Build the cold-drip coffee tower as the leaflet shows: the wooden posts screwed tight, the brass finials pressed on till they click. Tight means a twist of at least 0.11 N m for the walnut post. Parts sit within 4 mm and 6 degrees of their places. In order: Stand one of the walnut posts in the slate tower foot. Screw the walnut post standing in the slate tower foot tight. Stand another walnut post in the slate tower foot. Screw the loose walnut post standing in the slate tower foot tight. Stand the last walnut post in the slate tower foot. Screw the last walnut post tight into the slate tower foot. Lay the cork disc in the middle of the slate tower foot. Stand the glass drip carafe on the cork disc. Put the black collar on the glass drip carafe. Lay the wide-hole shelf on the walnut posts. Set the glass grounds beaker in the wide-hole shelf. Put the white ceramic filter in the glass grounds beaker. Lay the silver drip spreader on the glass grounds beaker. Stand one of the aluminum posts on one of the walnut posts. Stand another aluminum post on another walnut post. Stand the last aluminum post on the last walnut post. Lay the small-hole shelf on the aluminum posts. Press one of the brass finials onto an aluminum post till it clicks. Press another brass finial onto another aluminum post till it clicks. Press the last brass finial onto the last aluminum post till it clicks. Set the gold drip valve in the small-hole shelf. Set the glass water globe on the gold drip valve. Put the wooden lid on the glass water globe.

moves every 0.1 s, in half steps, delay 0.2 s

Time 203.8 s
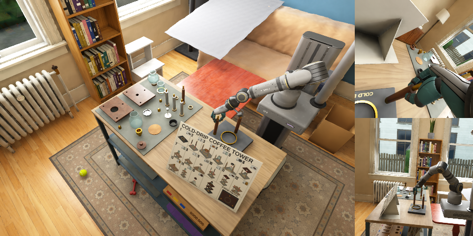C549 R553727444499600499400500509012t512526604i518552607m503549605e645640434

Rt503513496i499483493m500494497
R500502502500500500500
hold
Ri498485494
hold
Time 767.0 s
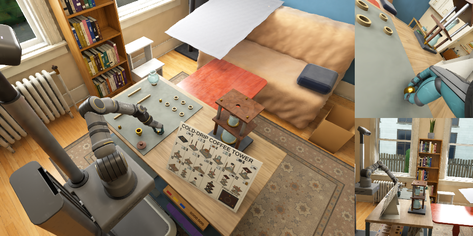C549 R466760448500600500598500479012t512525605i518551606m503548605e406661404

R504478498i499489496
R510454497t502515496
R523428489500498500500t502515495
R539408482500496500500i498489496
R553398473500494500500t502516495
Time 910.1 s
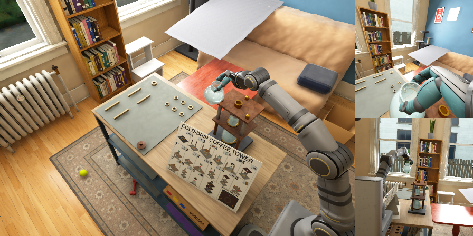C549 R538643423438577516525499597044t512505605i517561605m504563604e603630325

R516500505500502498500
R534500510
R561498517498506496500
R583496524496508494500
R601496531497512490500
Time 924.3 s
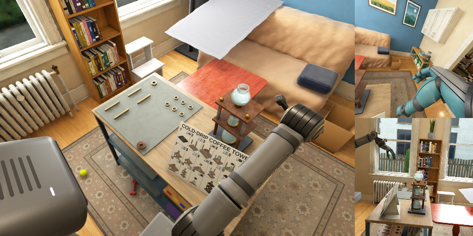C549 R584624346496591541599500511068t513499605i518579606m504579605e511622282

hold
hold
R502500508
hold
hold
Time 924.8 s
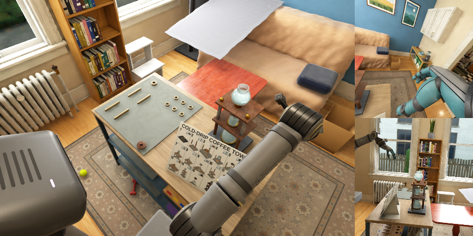C549 R584624345496591541599500510068t513499605i518579606m504579605e510622282

hold
R493506518498494500500m500499500
R480512535496488498500t500505500i500494500m500493500
R461522562494478498500t500511500i500489500m500488500
R446528583492472496500i500489500m500488500
R433536601490464495500t500510500i500495500m500495500
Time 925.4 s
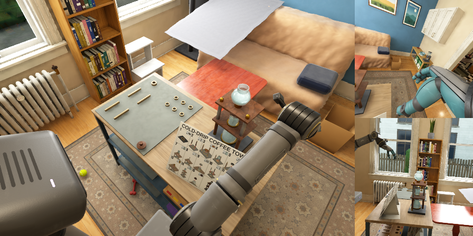C549 R583625348495591540599500514062t513501605i518576606m504575605e510621282

R424538608488462495500t500502500i500495500m500497500
R418542610488460495500t500502500i500497500
R416546608488460495500t500502500
R413550604488458493500t500514498i500491499m500495499
R409556597488458493500t500500499i500499500m499500500
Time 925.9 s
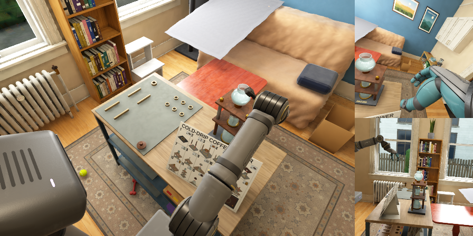C549 R568632367489594531593498537043t513511605i518566606m504566605e510622287

R405560591488458493500t500499500i500501500m500501500
R404564585490460493500
R400570577490460493500i500502500m500501500
R398574569492460494500
R395580561492462492500
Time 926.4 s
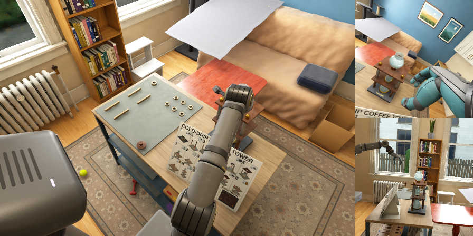C549 R548643385487597520579498562040t513513605i518565605m504566605e509624292

R393582553492462492500
R392586543492464492500
R392588535492464492500
R393590527494466492500
R393594521494468492500
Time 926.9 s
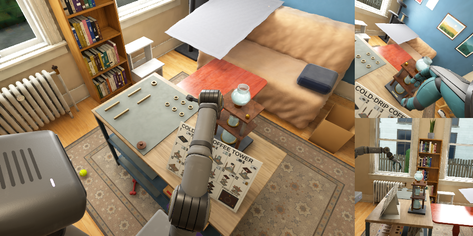C549 R527659395489599511560498580040t513513605i518565605m503566605e507624294

R393596515494468492500
R393598513494470494500
R395598513496472494500
R395600515496474494500
R397600519496476494500
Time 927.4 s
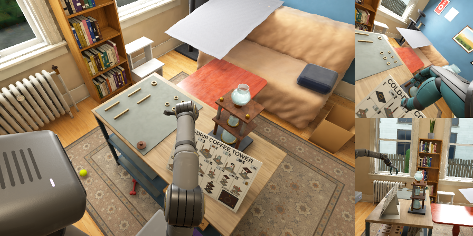C549 R505678398493600505541498591040t513513605i518565605m503566605e504625297

R399600521496478494500
R399602525498480496500
R400602529498482496500
R402604531498482496500
R404604535498484496500
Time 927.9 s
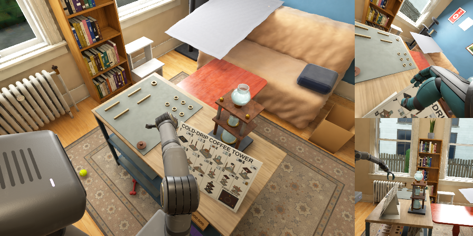C549 R484698402497600502526499596040t513513605i518565605m503566605e501629306

R406604537498488498500
R408604541500490498500
R408604545500492498500
R411606550500494498500e439574557
R411606554
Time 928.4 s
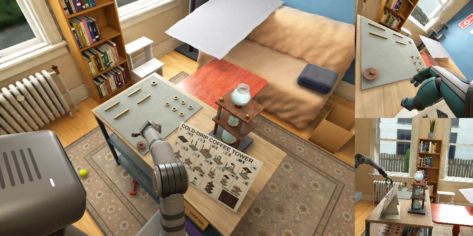C549 R465718409499600500517500598040t513513605i518565605m503566605e493641321

R415604554
R423596552502498500500
R431586549
R448566539
R464548530
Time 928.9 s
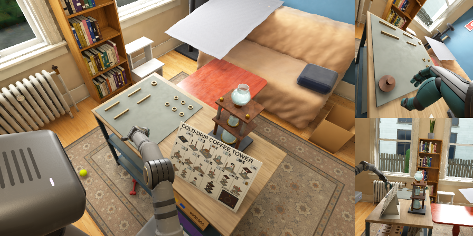C549 R448738418500600499515501599040t513513605i518565605m503566605e482662332

R481526519
hold
hold
hold
hold
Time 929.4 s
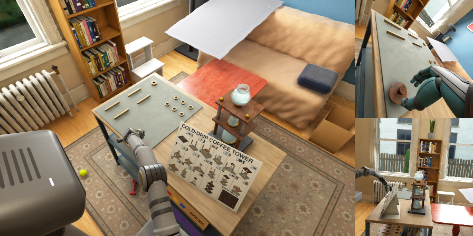C549 R442745422500600500514500599040t513513605i518565605m503566605e478671334

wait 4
R502502506
hold
hold
hold
R502502506500494500500
R500502508500486500500
R499502512500476500500
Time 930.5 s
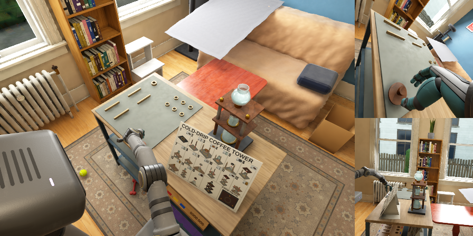C549 R442745423500600500514500599040t513513605i518565605m503566605e478672334

R499502514500470500500
R497502516500466500500
R497502516500468500500
R497502514500472502500
R499502512500480502500
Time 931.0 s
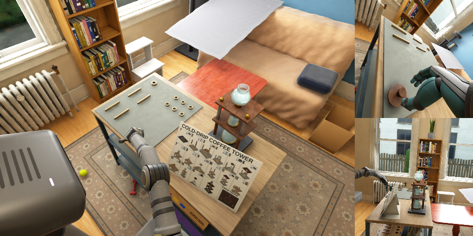C549 R442745424500600500497500600040t513513605i518565605m503566605e482673335

R500502508
hold
hold
hold
hold
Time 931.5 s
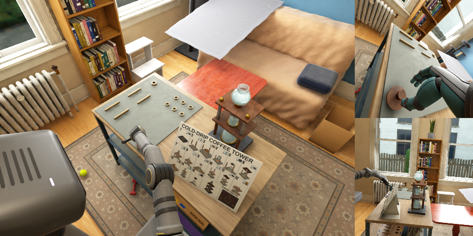C549 R441745425500600500486500599040t513513605i518565605m503566605e484674336

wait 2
R500514504
R500528504
R500542504
R500548504
R500544504
R500536504
R500522506
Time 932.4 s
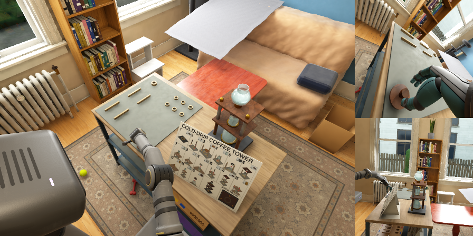C549 R441751425500600500487500599040t513513605i518565605m503566605e483678336

hold
hold
hold
hold
hold
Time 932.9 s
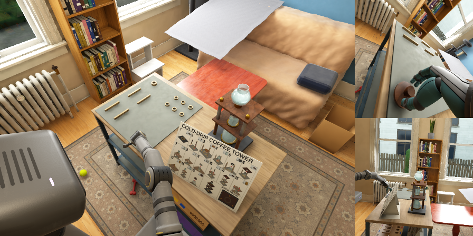C549 R441755425500600500487500599040t513513605i518565605m503566605e483680336

hold
Rt500506500i500495500m500496500
hold
Ri500495500m500496501
Rt500505500i500495500m500496501
Rt500505500i500495500m500495500
Ri500495500m500494500
Rt500505500i500494500m500494500
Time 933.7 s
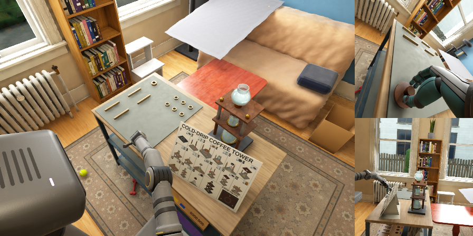C549 R441754425500600500487500599026t513521605i518558605m503560606e483680336

Rt500505500i500494500m500494500
Rt500505500i500494500m500494500
Rt500500499i500500499m500494499
Rt500504499i500496499m500499499
Rt500509498i500494498m500499499
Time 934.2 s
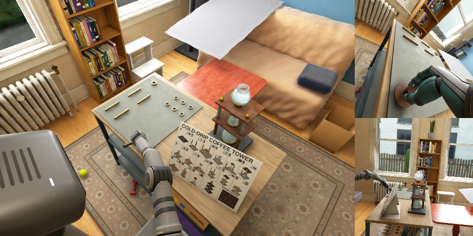C549 R441754425500600500487500599017t513523605i518553606m503552606e483680336

Rt501514497i499492498m500499499
Rt501511497i499493498
Rm500497499
hold
R502492504i500492498
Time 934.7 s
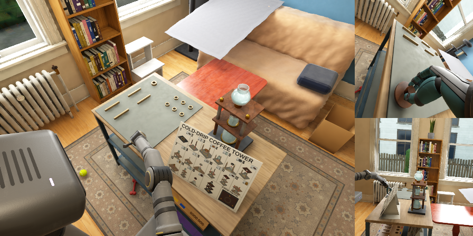C549 R441754425500600500487500599016t513525605i518553606m503553605e483680336

R504474504
R514448497m501497499
R533428488500502500500t501511497
R555416475498506500500
R576410464498508500500t501512497i499492497m500496498e546366462
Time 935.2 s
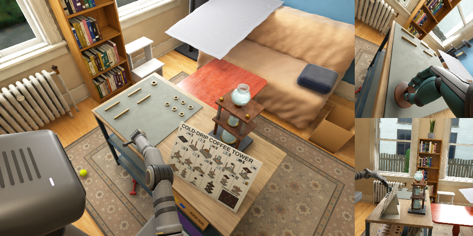C549 R443748424500600501487499599015t513525605i518552606m503553605e485673336

R590410457498510500500t501513496i499491497
R597410453498510500500
R597410451498510500500
R597410451498510500500
R599410451498510500500
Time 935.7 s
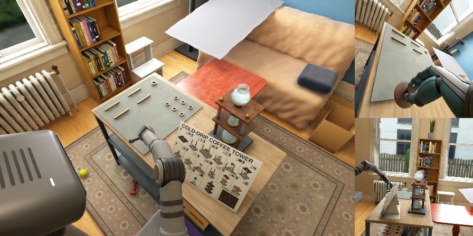C549 R459730416500600501493499600015t513525605i518552606m503552605e496650328

R599410451498510500500
R599410451498512500500
R601412451498514500500
R605416451498518500500
R609420453498522500500
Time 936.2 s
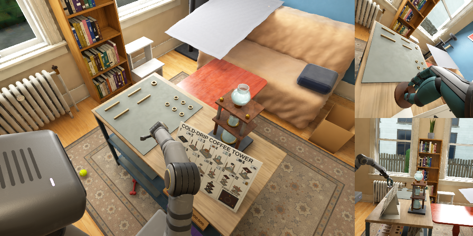C549 R478712406500600501501499600015t513525604i518552606m503552605e505635314

R612426456498528500500
R616432458498532500500
R620436458498536500500
R622440460498540500500
R624444460498540500500
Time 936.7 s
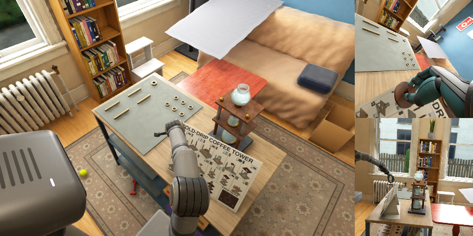C549 R499697396500600501519499598015t513525604i518552606m503552605e508626299

R626444462500540500500
R626444466500538500500t502513497i499491497
R628444468500534500500
R626444470500530500500
R628444472500524500500
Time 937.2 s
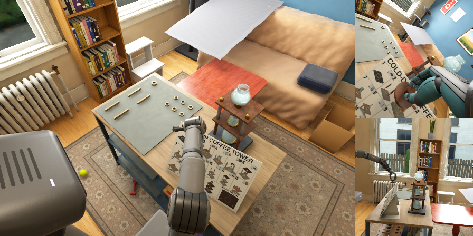C549 R524686389500600500544500590015t513525605i518552606m503552605e507623291

R621446474500520500500
R611450478500516500500
R591458483500512500500
R569470489500508500500
R544482494500506500500
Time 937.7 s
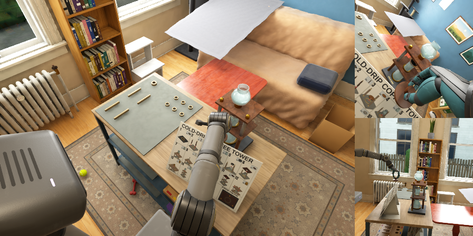C549 R546675383500600501557500582015t513525605i518552606m503552605e510623290

hold
hold
hold
hold
R504500504
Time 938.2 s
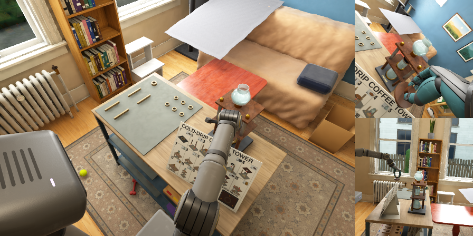C549 R551673382500600501559500581015t513525605i518552606m503552605e512624290

hold
B500499502
B499496506
B499491513
B499485522
B499479530
B498474538
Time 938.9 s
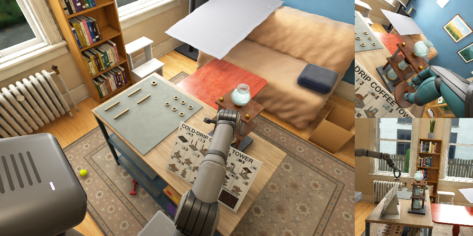C549 R549673382500600500556500583015t513525605i518552606m503552605e513624288

B498470544
B498466551
R506500494 B498461557
B497456563
B496453568
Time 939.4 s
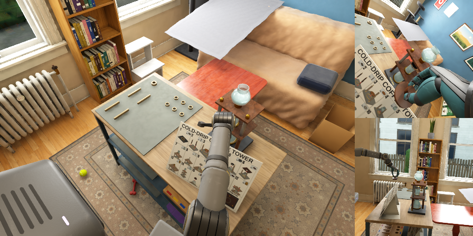C549 R541673381500600500542500591015t513525605i518552606m503552605e519623280

B496450573
B496447578
B496444582
B497442585
B497440587
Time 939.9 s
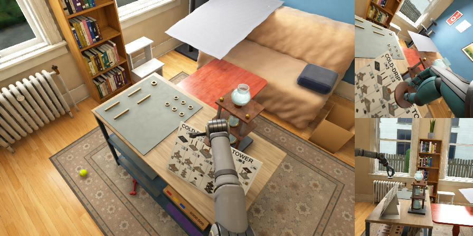C549 R528672373500600500517500598015t513525605i518552606m503552605e532623270

B497439589
B497438591
B498437592
B498437591
B498437590
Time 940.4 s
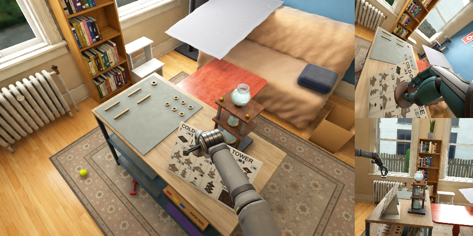C549 R515672361500600500486500599015t513525605i518552606m503552605e551623264

B499438589
B497441587
B497443584
B497445580
B497448577
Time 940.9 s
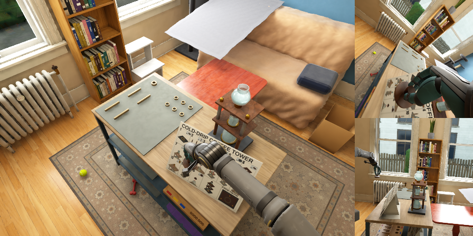C549 R507672346500600500457500590015t513525605i518552606m503552605e570622263

B496452572
B497455567
Rt502513496m501497499 B497458561
B497462555
B497467548
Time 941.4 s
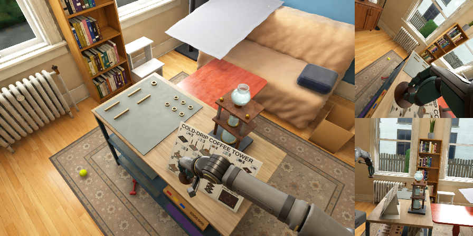C549 R504672333499600500436500577015t513525605i518552606m503552605e585622267

B498472541
B498477534
B498482527
B499487519
B499492511
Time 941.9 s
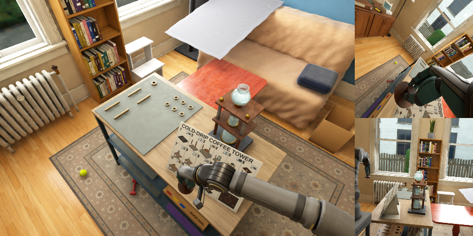C549 R504672325499600500426500567015t514525605i518552606m504552605e593622271

B500495505
B501492501
B503482501
B504469502
B505458503
